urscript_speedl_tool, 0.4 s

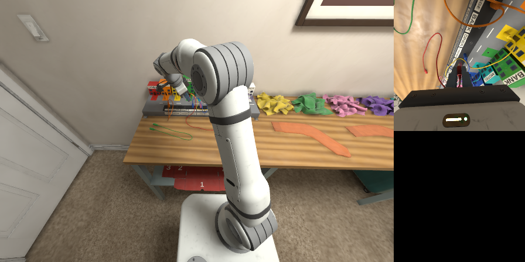R -49 431 611, 37 89 25, -41 -9 91, 10. Base. Camera 578, 0 76 65, 100 0 0

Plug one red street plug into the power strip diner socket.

speedl(in_tool([0.038, 0.111, 0.012, 0.04, -0.23, -0.19]), a=5)
rq_move(255)
set_base([0.000, 0.000, 0.000])
